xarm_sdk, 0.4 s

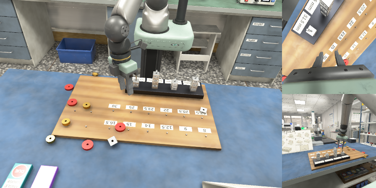R 587 -95 86, 7 14 -99, 74 66 14, 38. Base. Camera 1186 -27 579, -76 -2 -65, -6 100 5
arm.set_servo_cartesian([587.0, -95.1, 85.8, 171.7, -3.5, 132.2])
arm.set_gripper_position(292)
base.move(0.0, 0.0, 0.0)

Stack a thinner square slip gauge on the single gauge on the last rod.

arm.set_servo_cartesian([659.8, -120.2, 87.5, 173.1, -17.2, 84.4])
base.move(0.0, 0.1, 0.0)
